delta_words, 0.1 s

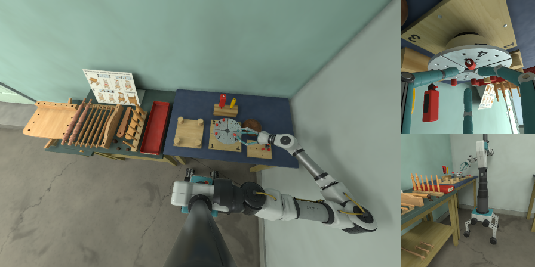R 264 861 333, -65 64 41, -75 -46 -47, 38, tips 0 -26 200, 22 13 200, -22 12 199. Base. Camera 1852, -1 93 36, 100 1 0

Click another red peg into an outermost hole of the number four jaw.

R left 4 away 4 tipaway 8 ccw 14 tipright 17 close 1t500500500i501500500m500500500 B500500500
